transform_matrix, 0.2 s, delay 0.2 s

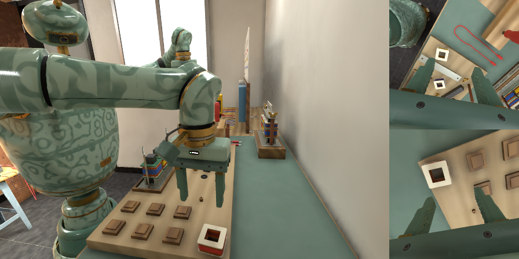R 590 -252 111, -1 1 -100, -100 10 1, 63. L 419 291 286, 1 0 -100, 93 37 1, 60. Base. Camera 665 -562 348, -24 93 -29, 97 23 -7
right matrix: -0.099 -0.995 -0.006 0.590 -0.995 0.099 0.009 -0.252 -0.008 0.007 -1.000 0.111; gripper: 0.063
left matrix: -0.368 0.930 0.007 0.419 0.930 0.368 -0.003 0.291 -0.005 0.006 -1.000 0.286; gripper: 0.060
base: 0.000 0.000 0.000

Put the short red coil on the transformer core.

right matrix: -0.108 -0.994 0.002 0.614 -0.994 0.108 0.004 -0.283 -0.004 -0.002 -1.000 0.080
left matrix: -0.368 0.930 0.006 0.419 0.930 0.368 -0.002 0.291 -0.005 0.005 -1.000 0.286
